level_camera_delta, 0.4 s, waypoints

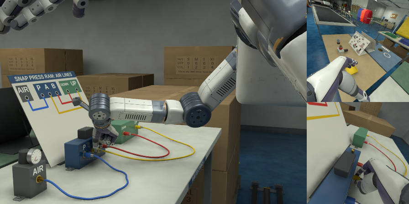R -209 336 1115, -33 93 13, 39 1 92, 0, tips 11 39 122, 16 62 127, 6 45 62, -11 42 56, -22 42 51. L -134 -58 384, -55 68 49, 59 -9 80, 96, tips 15 12 123, 21 -106 124, 4 -106 125, -13 -107 122, -28 -104 102. Base. Camera 387, 0 14 99, 100 0 0

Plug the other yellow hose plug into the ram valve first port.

R500501501500500500500t508530485i509454474m500500501r500500500l500500500 L500500500 B500500500
